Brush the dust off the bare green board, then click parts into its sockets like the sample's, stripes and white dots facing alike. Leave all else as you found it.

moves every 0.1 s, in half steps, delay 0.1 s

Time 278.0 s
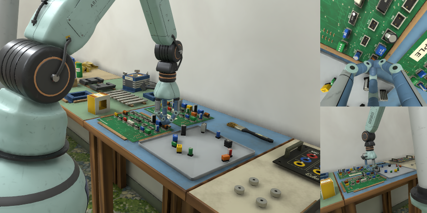C518 R509592492500600500578500562000t500493647i505503645m493502645e479462446

R519454472500490500500t500489500i511506502m491507502
R538462449500480500500t500490500i510506501m490507501
R554478429500472500500t500493500
R561490418500470500500i504502500
R565496411500468500500
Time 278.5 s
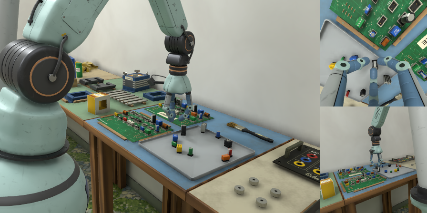C518 R520584477500600501565500576023t500480647i516510646m483510646e481457435

R563500412498466500500
R564500413498466498500
R564500415500466498500
R564502413500466500500
R564502413498468500500
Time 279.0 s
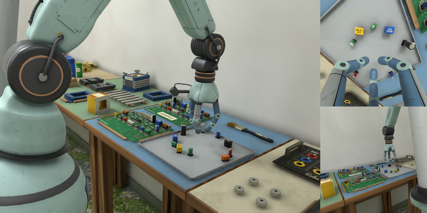C518 R538584453500600501537499593024t500480647i517510646m482510646e488457426

R559506420498470498500
R552514430500472498500
R541520446500478498500
R524526465498486500500
R512520486
